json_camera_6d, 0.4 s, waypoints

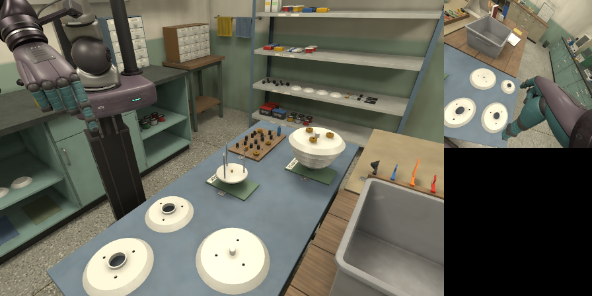R -271 -61 477, 8 81 58, 71 36 -61, 72, tips 15 -12 123, 15 105 124, 7 44 75, -10 40 66, -21 39 59. Base. Camera 577, -3 -86 -51
{"arm": {"position": [-0.271, -0.061, 0.477], "rotation": [0.702, -0.464, 0.540, 0.707, 0.364, -0.607], "gripper": 0.072, "thumb": [0.015, -0.012, 0.123], "index": [0.015, 0.105, 0.124], "middle": [0.007, 0.044, 0.075], "ring": [-0.010, 0.040, 0.066], "little": [-0.021, 0.039, 0.059]}, "base": [0.000, 0.000, 0.000]}

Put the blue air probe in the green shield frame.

{"arm": {"position": [-0.102, -0.070, 0.525], "rotation": [0.540, -0.611, 0.579, 0.835, 0.306, -0.457], "gripper": 0.071, "thumb": [0.015, -0.012, 0.123], "index": [0.015, 0.106, 0.124], "middle": [0.007, 0.044, 0.075], "ring": [-0.010, 0.040, 0.066], "little": [-0.021, 0.039, 0.060]}, "base": [0.000, 0.000, 0.000]}
